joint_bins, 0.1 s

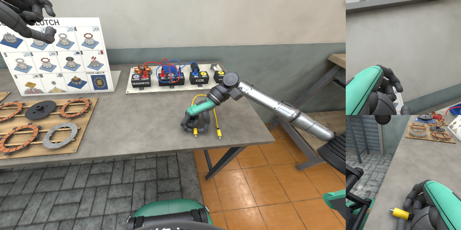R joints 53 51 -53 101 109 -82 -32, 383 -122 -3, -51 9 -85, 17 99 0, 9, tips 18 29 106, 18 64 107, 6 43 75, -10 40 66, -21 39 60. L joints 36 38 12 128 57 -69 28, 525 229 310, 55 -51 -66, -78 -2 -63, 14, tips 17 -26 106, 17 -67 108, 7 -43 74, -10 -40 66, -21 -39 59. Torso joints 221. Base. Head -6 42. Camera 147 -9 405, 63 -8 -77, -10 -99 2

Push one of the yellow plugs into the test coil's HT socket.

128 128 128 128 128 128 128 14 128 128 128 128 127 128 128 128 128 128 128 128 128 128 128 128 128 128 128 128 128 128 38 128 128 128 128 128 128 128 128 128 128 128 128 128 128 128 128 128 128 128 128 128
